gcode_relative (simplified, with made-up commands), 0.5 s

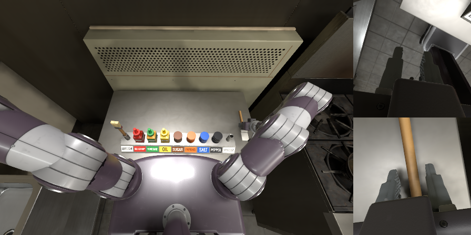R 411 -441 884, 50 -2 -87, -5 -100 -1, 38. L 168 455 1074, 0 0 -100, 26 -97 0, 27. Base. Head 0 60. Camera 8 -1 1691, 50 0 -87, 0 -100 0

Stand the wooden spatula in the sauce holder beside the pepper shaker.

T1 G91 G1 X2.9 Y-0.1 Z-4.2 A0.2 B0.2 C-0.1 S0.0
